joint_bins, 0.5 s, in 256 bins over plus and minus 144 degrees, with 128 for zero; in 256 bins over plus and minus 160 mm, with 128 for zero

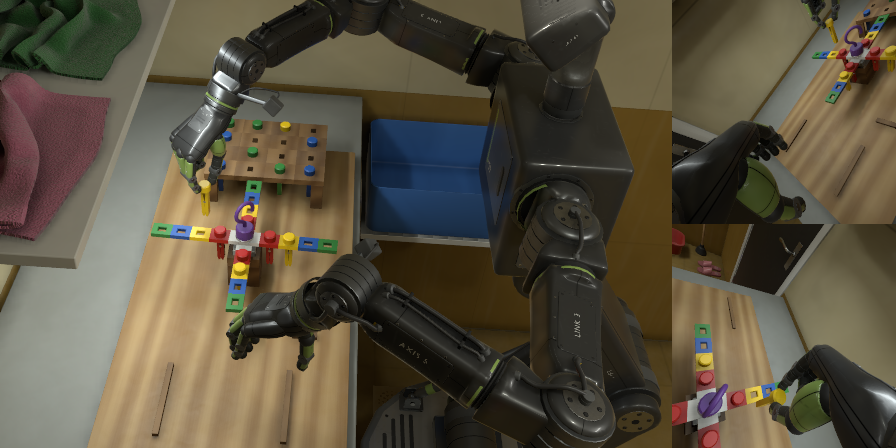R joints 103 22 -100 75 99 -52 6, 595 -14 216, 0 -1 -100, 69 73 -1, 9, tips 15 29 124, 15 60 126, 7 45 64, -10 42 56, -22 42 51. L joints 97 84 -82 113 93 -67 4, 437 355 230, 0 2 -100, -90 44 1, 66, tips 15 -6 124, 21 -87 125, 4 -87 125, -13 -87 121, -27 -87 110. Torso joints 431. Base. Camera 388 1103 1161, -2 -74 -67, -100 -3 6

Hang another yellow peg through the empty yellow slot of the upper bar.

124 125 131 122 132 127 116 0 128 128 128 128 128 128 128 128 128 128 128 128 128 128 128 128 128 128 128 128 128 128 175 128 128 128 128 128 128 128 128 128 128 128 128 128 128 128 128 128 128 128
